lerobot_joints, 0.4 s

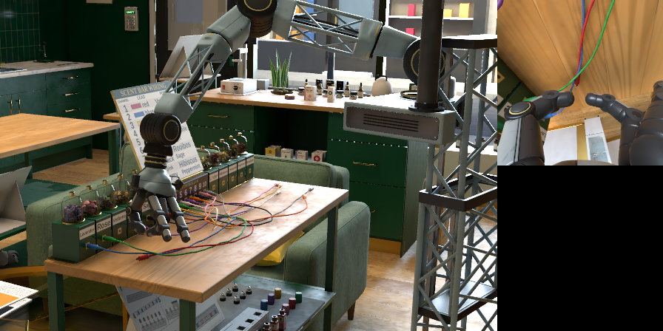R joints -32 71 40 84 -54 32 -85, 457 697 950, -5 24 -97, -100 6 7, 17, tips 0 -22 158, 30 124 157, 0 19 160, -30 125 157. Torso joints 752. Base. Camera -1015 1937 1569, 65 -73 -22, -74 -67 2
{"j1.pos": -31.6, "j2.pos": 71.5, "j3.pos": 40.1, "j4.pos": 84.1, "j5.pos": -53.6, "j6.pos": 32.2, "j7.pos": -85.5, "grip.pos": 11, "thumb_x.pos": 0.0, "thumb_y.pos": -21.8, "thumb_z.pos": 158.1, "index_x.pos": 30.3, "index_y.pos": 124.5, "index_z.pos": 156.9, "middle_x.pos": 0.0, "middle_y.pos": 18.7, "middle_z.pos": 160.2, "ring_x.pos": -30.3, "ring_y.pos": 125.0, "ring_z.pos": 156.7, "t1.pos": 751.7, "forward.pos": 0.0, "left.pos": 0.0, "turn_left.pos": 0.0}

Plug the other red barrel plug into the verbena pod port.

{"j1.pos": -31.2, "j2.pos": 70.5, "j3.pos": 38.1, "j4.pos": 87.3, "j5.pos": -54.6, "j6.pos": 29.1, "j7.pos": -82.8, "grip.pos": 11, "thumb_x.pos": 0.0, "thumb_y.pos": -21.7, "thumb_z.pos": 158.1, "index_x.pos": 30.3, "index_y.pos": 124.2, "index_z.pos": 156.4, "middle_x.pos": 0.0, "middle_y.pos": 18.7, "middle_z.pos": 160.3, "ring_x.pos": -30.3, "ring_y.pos": 124.4, "ring_z.pos": 157.0, "t1.pos": 751.7, "forward.pos": 0.0, "left.pos": 0.0, "turn_left.pos": 0.0}
